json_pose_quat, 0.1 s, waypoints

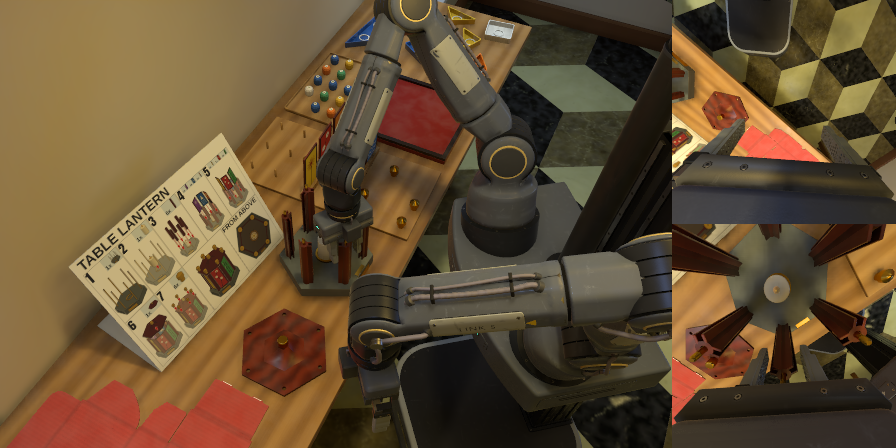R 392 -148 944, -3 10 -99, -96 -30 0, 44. L 435 222 1124, 0 0 -100, 0 100 0, 110. Base. Camera 556 573 1987, -12 -60 -79, -98 20 0
{"right": {"position": [0.392, -0.148, 0.944], "rotation": [0.030, -0.804, 0.593, 0.041], "gripper": 0.044}, "left": {"position": [0.435, 0.222, 1.124], "rotation": [0.001, 0.000, -1.000, 0.000], "gripper": 0.110}, "base": [0.000, 0.000, 0.000]}

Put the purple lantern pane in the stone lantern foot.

{"right": {"position": [0.393, -0.147, 0.987], "rotation": [0.028, -0.806, 0.590, 0.043]}, "left": {"position": [0.435, 0.221, 1.124]}, "base": [0.000, 0.000, 0.001]}
